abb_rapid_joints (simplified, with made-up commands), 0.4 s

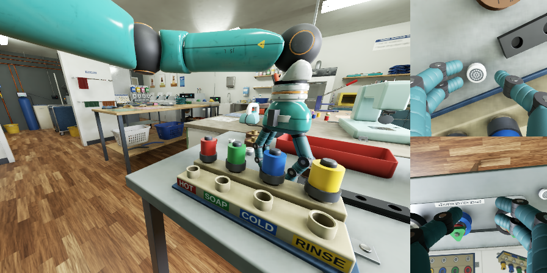R joints 120 89 -110 112 110 -78 -59, 405 -336 142, 1 0 -100, -15 99 -1, 40, tips 0 -29 146, 12 28 147, -12 28 146. L joints 83 53 -70 97 -91 87 -47, 474 156 32, 0 -1 -100, -31 -95 2, 39, tips 0 29 146, 12 -27 147, -12 -27 147. Torso joints 483. Base. Camera 172 68 186, 66 70 -28, 73 -68 0
T_ROB_R: MoveAbsJ [120.1,88.8,-109.7,111.8,109.6,-77.8,-58.8], v10, fine, tool0;
T_ROB_R: g_MoveTo 39.8;
T_ROB_R: Set_thumb [0.0,-28.8,145.5];
T_ROB_R: Set_index [11.5,28.3,146.8];
T_ROB_R: Set_middle [-11.5,27.8,146.3];
T_ROB_L: MoveAbsJ [83.0,53.3,-70.4,97.0,-91.5,86.7,-47.2], v10, fine, tool0;
T_ROB_L: g_MoveTo 38.7;
T_ROB_L: Set_thumb [0.0,28.5,145.5];
T_ROB_L: Set_index [11.5,-27.5,146.9];
T_ROB_L: Set_middle [-11.5,-27.0,146.5];
Set_torso [483.4];
Set_base [0.0,0.0,0.0];

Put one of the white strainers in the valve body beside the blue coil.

T_ROB_R: g_MoveTo 39.9;
T_ROB_R: Set_thumb [0.0,-29.1,145.6];
T_ROB_R: Set_index [11.5,28.2,146.9];
T_ROB_R: Set_middle [-11.5,27.1,146.2];
T_ROB_L: MoveAbsJ [82.4,53.1,-70.7,96.9,-92.0,86.1,-47.4], v20, fine, tool0;
T_ROB_L: g_MoveTo 27.8;
T_ROB_L: Set_thumb [0.0,25.4,145.1];
T_ROB_L: Set_index [11.5,-23.9,147.4];
T_ROB_L: Set_middle [-11.5,-23.8,147.1];
Set_base [0.0,-0.1,0.0];
